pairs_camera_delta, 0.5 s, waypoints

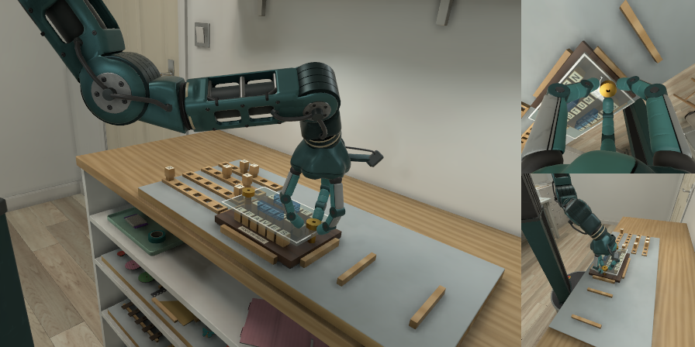R 93 82 660, -6 93 37, -47 30 -83, 31, tips 0 -24 153, 21 12 152, -21 12 153. Base. Camera 402, 6 -93 -37

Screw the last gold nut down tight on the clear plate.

position x=+1 y=+0 z=+0 rotation rx=+3.7 ry=-49.7 rz=-20.1 grip=-22 thumb thumb_x=+0 thumb_y=+6 thumb_z=+0 index index_x=-4 index_y=-2 index_z=+0 middle middle_x=+5 middle_y=-3 middle_z=+0 | base forward=+0 left=+0 turn_left=+0.0
